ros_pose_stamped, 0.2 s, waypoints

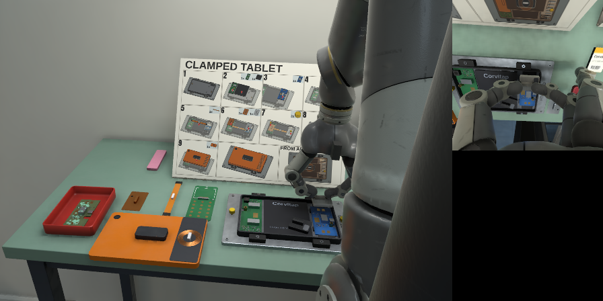R 440 -209 46, 0 0 -100, -45 -90 0, 14, tips 0 -21 158, 30 100 175, 0 16 160, -30 100 175. Base. Camera -76 219 476, 82 -33 -46, -37 -93 2
pose: {position: {x: 0.4400, y: -0.2095, z: 0.0464}, orientation: {x: -0.973, y: 0.229, z: -0.001, w: 0.001}}
gripper: {position: 0.0142}
thumb: {thumb_x: 0.0000, thumb_y: -0.0211, thumb_z: 0.1580}
index: {index_x: 0.0303, index_y: 0.0998, index_z: 0.1746}
middle: {middle_x: 0.0000, middle_y: 0.0164, middle_z: 0.1603}
ring: {ring_x: -0.0303, ring_y: 0.0998, ring_z: 0.1747}
base: {forward: 0.0000, left: 0.0000, turn_left: 0.000}

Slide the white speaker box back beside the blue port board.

pose: {position: {x: 0.4400, y: -0.2095, z: 0.0403}, orientation: {x: -0.972, y: 0.233, z: -0.001, w: 0.001}}
gripper: {position: 0.0000}
thumb: {thumb_x: 0.0000, thumb_y: -0.0153, thumb_z: 0.1550}
index: {index_x: 0.0303, index_y: 0.0994, index_z: 0.1748}
middle: {middle_x: 0.0000, middle_y: 0.0083, middle_z: 0.1563}
ring: {ring_x: -0.0303, ring_y: 0.0995, ring_z: 0.1749}
base: {forward: 0.0001, left: 0.0000, turn_left: 0.000}
